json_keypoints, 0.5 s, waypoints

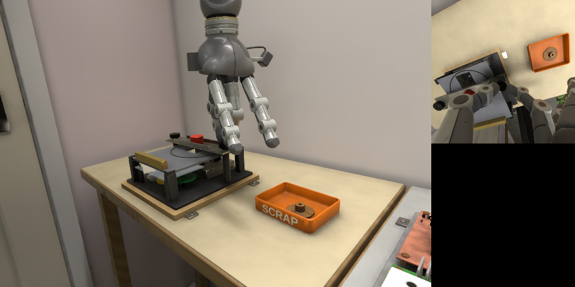R 546 -116 922, 1 4 -100, -60 -80 -3, 13, tips 0 -20 176, 30 124 157, 0 17 178, -30 123 159. Camera 138 -383 1028, 79 56 -25, 57 -82 -7
{"arm": {"points": [545.1, -120.4, 1041.5, 555.7, -102.9, 922.1, 535.8, -129.5, 921.1], "thumb": [0.0, -19.8, 176.1], "index": [30.3, 124.4, 156.9], "middle": [0.0, 16.7, 177.9], "ring": [-30.3, 122.5, 159.0]}}

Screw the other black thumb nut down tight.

{"arm": {"points": [547.7, -120.4, 1042.2, 541.3, -101.4, 922.8, 556.7, -130.8, 921.9], "thumb": [0.0, -18.9, 176.1], "index": [30.3, 124.7, 156.7], "middle": [0.0, 17.4, 178.3], "ring": [-30.3, 125.6, 155.9]}}
